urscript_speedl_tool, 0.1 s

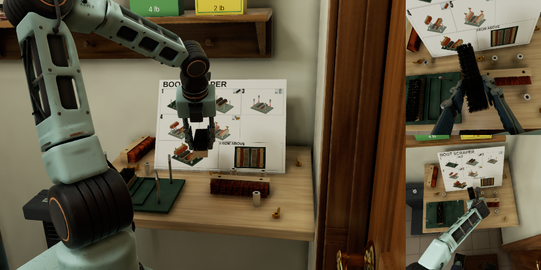R -26 429 1098, 2 89 46, 100 -1 -4, 39. Base. Camera 1414, -2 35 94, 100 5 0

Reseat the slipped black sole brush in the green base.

speedl(in_tool([0.193, -0.014, -0.156, 0.04, -0.10, -0.03]), a=5)
rq_move(204)
set_base([0.000, 0.000, 0.00])
